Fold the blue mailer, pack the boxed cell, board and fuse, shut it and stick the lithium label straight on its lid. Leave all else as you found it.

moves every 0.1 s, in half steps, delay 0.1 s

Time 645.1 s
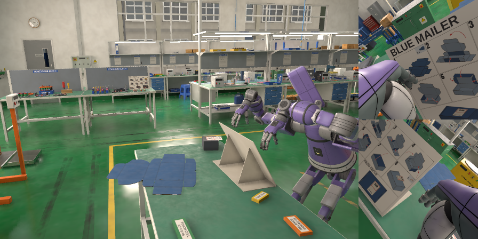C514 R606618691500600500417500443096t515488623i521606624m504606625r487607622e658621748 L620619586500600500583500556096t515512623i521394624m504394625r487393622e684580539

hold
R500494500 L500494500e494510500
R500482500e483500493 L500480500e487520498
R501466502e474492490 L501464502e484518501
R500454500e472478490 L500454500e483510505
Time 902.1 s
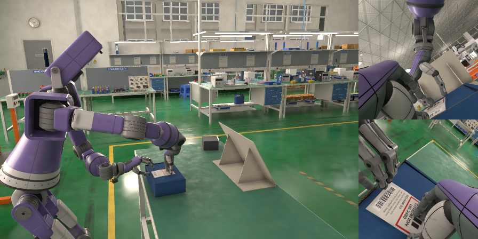C514 R485648574503600492466509594031t515524624i521569625m504571626r487570622e455568502 L459645568577557529446582480024t515473625i521433625m504434625r487433622e359630607

hold
Rm500501501 L500496530
L497492556
Rm500500501 L494492566
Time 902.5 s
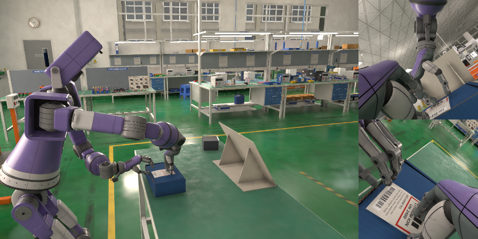C514 R485648573504600492466509593031t515524624i521570625m504571625r487570622e455568502 L459645571577557529446582480024t515473625i521433625m504434625r487433622e359629609

L494492566
L495492564e485480554
Ri499512502 L495492564
L496502560
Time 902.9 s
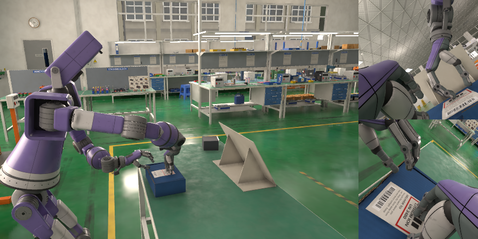C514 R485648574504600492466509593031t515524624i521570625m504571626r487570622e455568502 L457642586577557529446582480024t515473625i521433625m504434625r487433622e354626620

Rm499500500 L496514547
L498522529
R498516499i500512501 L501526509
R483512511 L504520501
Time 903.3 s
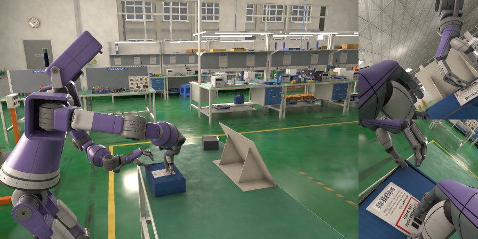C514 R485648574503600492466509593031t515524624i521570626m503570626r487570622e455568502 L456645595577557529446582480024t515473625i521433625m504434625r487433622e351623627

R472506520496502499500m501500500
R479504505
R498504480e503492486 Lt500503500
R513506458i501507501e501494473 L500502500t500504500
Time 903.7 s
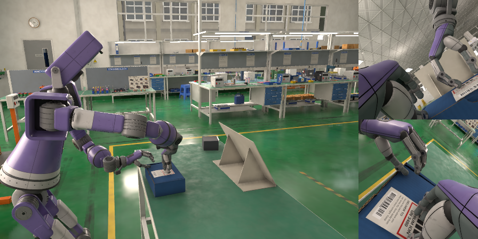C514 R481648575504599491467510594034t515524624i520576626m504570625r487570622e455567502 L456647595577557529447582480021t515470624i521433625m504434625r487433622e351623626

R512508447i501501500e500498464
R494508449i501493500e501494456 Lt500505501
R472508460i501486500e500488458
R458508481i501484499e501486473 Lt499505501
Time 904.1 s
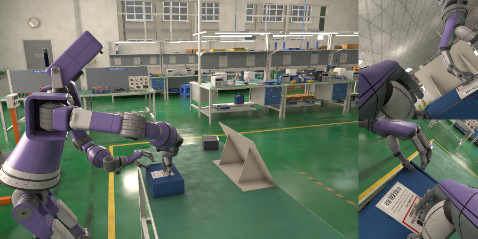C514 R481647566504600491467509594038t515524624i521584626m504570625r487570622e455565495 L456647595577557529446582480022t516471624i521433625m504434625r487433622e351623626

R459508507i501487499e501488496
R467502533i500492499e503492522 Lt499506501
R475500546e502496537
R472500543i499501500e501496532
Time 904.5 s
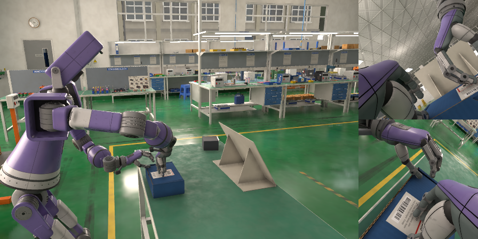C514 R473648569504599490467511594030t515524624i522568625m504570625r487570622e456563493 L456646595577557529447582480023t516471624i521433625m504434625r487433622e351623626

R465502528e502492518 Lt498506501
R457500502e501484496
R459500479i500501500e500480477 Lt498507501
R484500461e498488463
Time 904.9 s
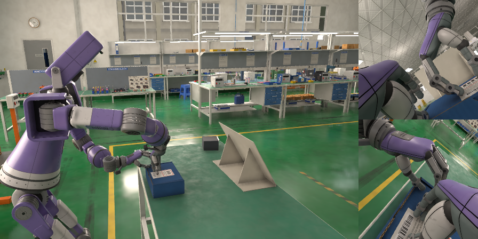C514 R465648573504599490467511594031t515524624i521569625m504570625r487570622e456561497 L456646595577557529447582480023t516472624i521433625m504434625r487433622e351623626

R507502450e497500454
R519500445e496502452 Lt498507501
R518500449e494502456
R513500469e497502473 Lt498508501
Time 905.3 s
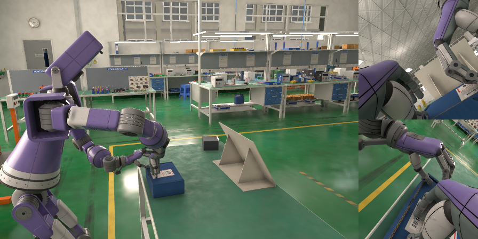C514 R466648562504599490467511594031t515524624i521570625m504570625r487570622e455559488 L456646595577557529447582480023t515471624i521433625m504434625r487433622e351623626

Re498502493
R500502500
Lt498508501
Lt498508501
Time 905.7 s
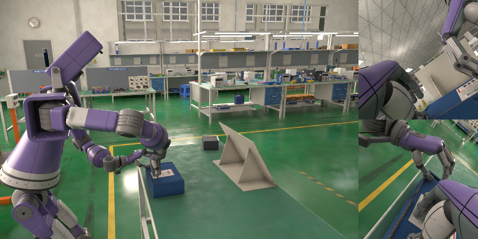C514 R467648560504599490467511594031t515524624i521570625m504570625r487570622e455559484 L456646595577557529447582480023t515472624i521433625m504434625r487433622e351623626

hold
R502488501 L499494502
R502468501 L499474502
R501446498t500494500i500506500m500505500r500506500e498464487 L499446502t498513500i500495500m500494500r500494500e502490518
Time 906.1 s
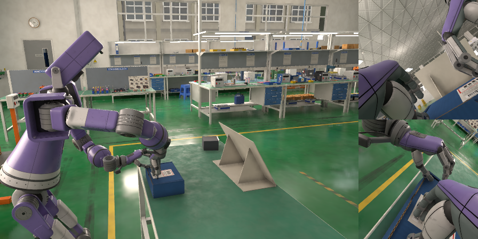C514 R468647560504599490467511594031t515524624i521570625m504570625r487570622e455559484 L456645595577557529446582480028t514476625i521433625m504434625r487433622e351623626

R500426494t500489500i500511500m500511500r500511500e496452482 L499424504t500509499i500489500m500489500r500489500e504486525
R507418481t500484500i500516500m500515500r500516500e492454470 L496418518t501510499i500485500m500484500r500488500e500480532
R515424463t500484500i500515500m500515500r500515500e486466455 L491424539t502511500i500483500m500483500r500486500
R522434448e482470449 L485432556t501510500i500486500m500486500r500485500
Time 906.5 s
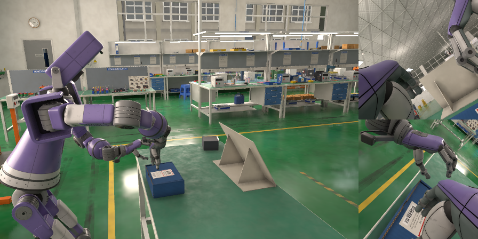C514 R469631557504599490467511594058t515511624i521584626m504583626r487584622e454550479 L456629598577557529446582480054t514489624i521420626m504420625r487422622e351620631

R526442439e480476448 L482440564
R524450443e480484453 L484450558
R518464455e485492465 L489462545
R512476472e490492480 L494476530
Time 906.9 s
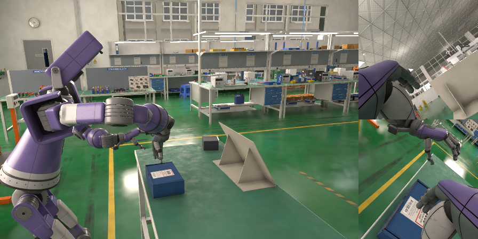C514 R474619545504599490467511594072t515503624i521590626m504590626r487591622e450545468 L452617610577557529446582480073t515497624i521409626m504409625r487409622e347612643

R506490489 L498492512
L499498504
hold
hold
hold
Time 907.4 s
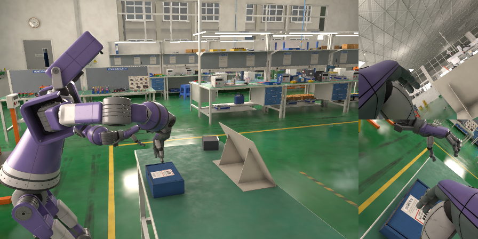C514 R475617542504599490467511594073t515503624i521590626m504590626r487591622e448544465 L451615613577557529446582480073t515497624i521409626m504409625r487408622e345609646

hold
L498502499
hold
hold
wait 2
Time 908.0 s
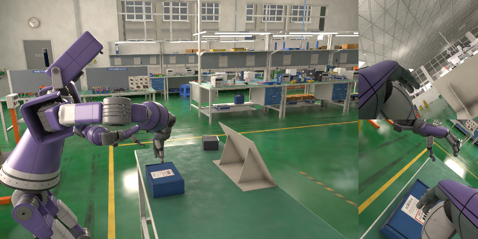C514 R475617542504599490467511594073t515503624i521590626m504590626r487591622e448544465 L451615613577557529446582480073t515497624i521409626m504409625r487408622e345609646

hold
hold
hold
hold
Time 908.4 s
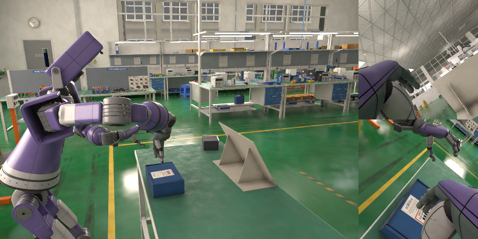C514 R475617542504599490467511594073t515503624i521590626m504590626r487591622e448544465 L451615613577557529446582480073t515497624i521409626m504409625r487408622e345609646

hold
hold
hold
hold
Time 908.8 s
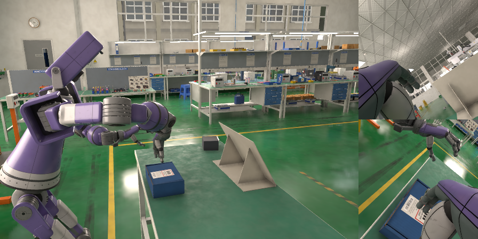C514 R475617542504599490467511594073t515503624i521590626m504590626r487591622e448544465 L451615613577557529446582480073t515497624i521409626m504409625r487408622e345609646

done
